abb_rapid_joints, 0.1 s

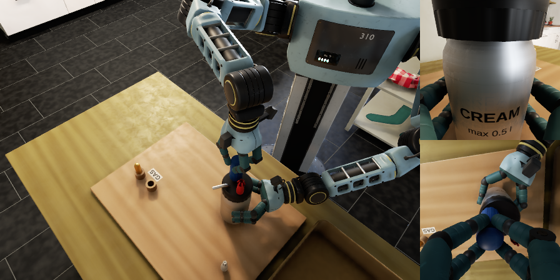R joints 120 36 -114 81 -66 89 165, 536 -204 247, 0 0 -100, 57 82 0, 1, tips 19 -8 130, 19 9 130, -19 13 131, -19 -13 130. L joints 57 7 -90 64 -133 -12 -76, 554 -198 79, 42 -90 -11, -91 -42 0, 70, tips 18 42 131, 19 -44 131, -19 -45 131, -19 42 131. Torso joints 689. Base. Camera 913 -150 793, -59 -19 -78, -31 95 0
T_ROB_R: MoveAbsJ [119.5,36.4,-113.6,81.2,-66.2,88.8,164.6], vmax, fine, tool0;
T_ROB_R: g_MoveTo 1.0;
T_ROB_R: Set_thumb [19.4,-7.8,130.2];
T_ROB_R: Set_index [18.6,9.4,130.4];
T_ROB_R: Set_middle [-18.6,13.3,130.9];
T_ROB_R: Set_ring [-18.6,-12.8,130.5];
T_ROB_L: MoveAbsJ [57.0,7.1,-90.5,64.4,-133.2,-11.9,-75.9], vmax, fine, tool0;
T_ROB_L: g_MoveTo 69.9;
T_ROB_L: Set_thumb [18.3,41.8,130.8];
T_ROB_L: Set_index [18.6,-44.3,130.9];
T_ROB_L: Set_middle [-18.6,-44.9,131.0];
T_ROB_L: Set_ring [-18.6,42.4,130.6];
Set_torso [689.2];
Set_base [0.0,0.0,0.0];

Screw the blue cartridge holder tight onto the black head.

T_ROB_R: MoveAbsJ [119.3,36.3,-113.1,81.1,-66.6,89.2,159.7], vmax, fine, tool0;
T_ROB_R: g_MoveTo 23.9;
T_ROB_R: Set_thumb [18.4,-21.0,131.2];
T_ROB_R: Set_index [18.6,21.0,131.3];
T_ROB_R: Set_middle [-18.6,20.9,130.9];
T_ROB_R: Set_ring [-18.6,-21.0,131.4];
T_ROB_L: MoveAbsJ [57.0,7.0,-90.5,64.1,-133.1,-12.3,-75.7], vmax, fine, tool0;
T_ROB_L: g_MoveTo 55.4;
T_ROB_L: Set_thumb [18.6,13.9,126.7];
T_ROB_L: Set_index [19.6,-1.3,119.9];
T_ROB_L: Set_middle [-17.6,-2.9,121.0];
T_ROB_L: Set_ring [-17.6,-0.6,119.6];
Set_base [-0.1,-0.1,0.0];
